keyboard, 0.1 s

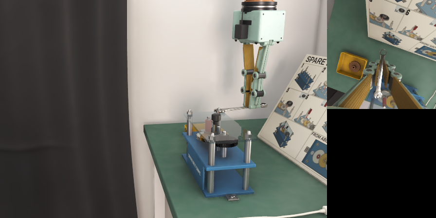R 247 217 936, 0 100 2, 39 2 -92, 12. Base. Camera 370, 0 25 97, 100 0 0

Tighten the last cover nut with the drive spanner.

> d2 s8 e4 x12
